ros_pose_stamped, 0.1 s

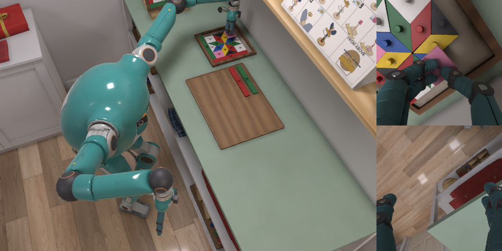R 407 -452 247, 0 0 -100, 0 100 0, 126, tips 0 -75 146, 12 74 147, -12 74 147. L 412 692 72, 0 -1 -100, 16 99 -1, 2, tips 0 10 145, 12 -9 146, -12 -9 146. Base. Camera 620 -884 1443, -16 54 -82, 96 26 -1
right_pose: {position: {x: 0.4071, y: -0.4521, z: 0.2469}, orientation: {x: 0.000, y: 1.000, z: 0.000, w: 0.000}}
right_gripper: {position: 0.1261}
right_thumb: {thumb_x: 0.0000, thumb_y: -0.0749, thumb_z: 0.1456}
right_index: {index_x: 0.0115, index_y: 0.0736, index_z: 0.1467}
right_middle: {middle_x: -0.0115, middle_y: 0.0736, middle_z: 0.1467}
left_pose: {position: {x: 0.4119, y: 0.6922, z: 0.0724}, orientation: {x: -0.079, y: -0.997, z: 0.004, w: 0.002}}
left_gripper: {position: 0.0021}
left_thumb: {thumb_x: 0.0000, thumb_y: 0.0098, thumb_z: 0.1453}
left_index: {index_x: 0.0115, index_y: -0.0094, index_z: 0.1463}
left_middle: {middle_x: -0.0115, middle_y: -0.0093, middle_z: 0.1463}
base: {forward: 0.0000, left: 0.0000, turn_left: 0.000}

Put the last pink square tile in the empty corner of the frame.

left_pose: {position: {x: 0.4070, y: 0.7247, z: 0.0663}, orientation: {x: -0.077, y: -0.997, z: 0.000, w: -0.001}}
left_gripper: {position: 0.0000}
left_thumb: {thumb_x: 0.0000, thumb_y: 0.0088, thumb_z: 0.1448}
left_index: {index_x: 0.0115, index_y: -0.0085, index_z: 0.1464}
left_middle: {middle_x: -0.0115, middle_y: -0.0087, middle_z: 0.1460}
